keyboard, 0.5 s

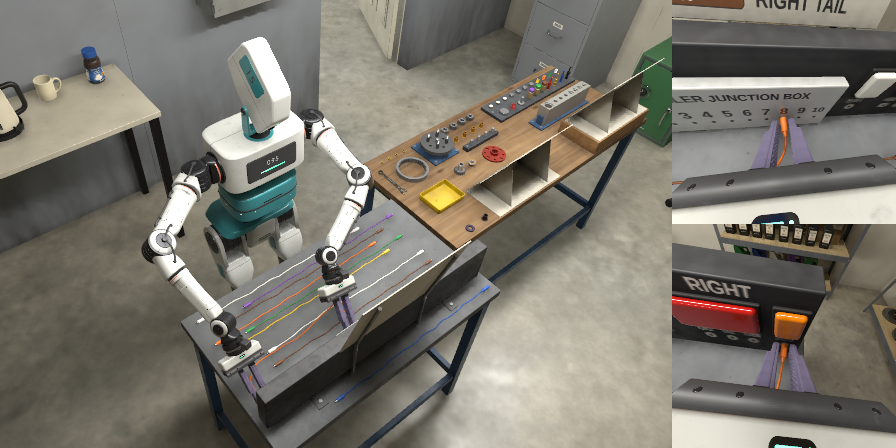R -152 1658 793, 45 71 -54, -77 1 -63, 19. L 123 1661 1049, 34 69 -63, -76 -19 -62, 19. Base. Camera 1716, 3 74 68, 100 -4 0

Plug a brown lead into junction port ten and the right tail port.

R> a11 r22 w27 i1 e4 L> d8 r22 w41 i1 q4 j1
